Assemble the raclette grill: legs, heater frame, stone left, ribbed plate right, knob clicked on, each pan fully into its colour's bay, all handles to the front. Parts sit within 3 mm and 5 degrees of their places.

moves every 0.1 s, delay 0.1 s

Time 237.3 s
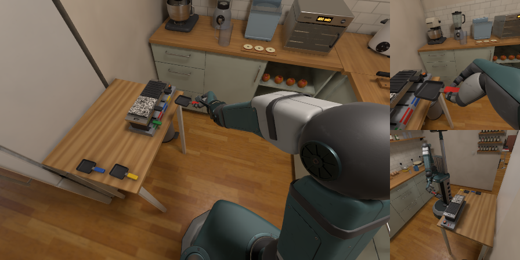C556 R503630374435567536548500588005t515531624i516558626m507544563e543537268 E533556

R482522503501497501500
R474530504501496502500
R468534504501496502500t503519494m500501499
R466534504501495502500
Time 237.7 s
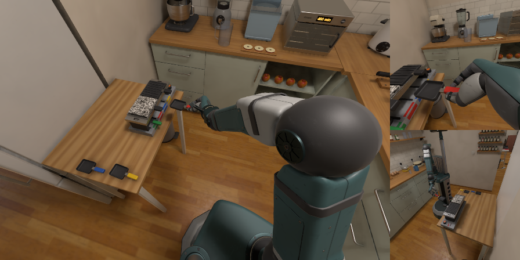C556 R495639376432565534545499590005t515531624i516558626m507544563e538542276 E533556

R467530504501495502500
R469523505501496502500
R471516507501496501500
R472510509501496500500
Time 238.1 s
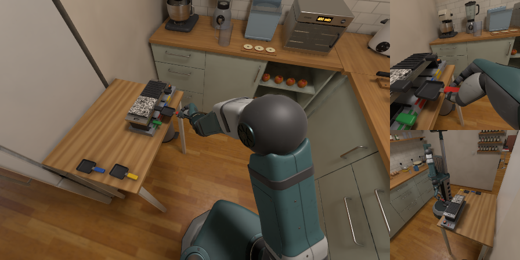C556 R481652378429563530538499592006t516531624i516558626m507545562e530551286 E533556

R473506509501496500500
R479504507501497500500
R487502504500498500500
R494500501
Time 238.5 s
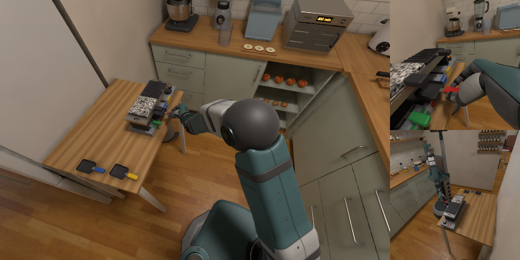C556 R470656382427563527533498594006t516531624i516558626m507545562e525557290 E533556

hold
hold
hold
R495501502
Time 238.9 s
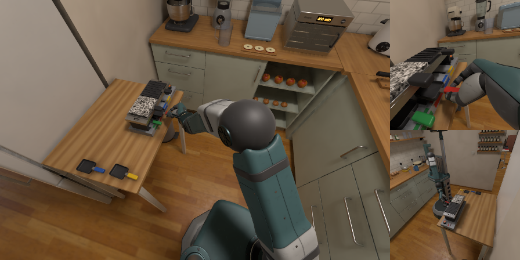C556 R468656382427563526533498595006t516531624i516558626m507545562e524558290 E533556

R490501504500499500500
R485502506500498501500
R482502507
R482503506500498501500
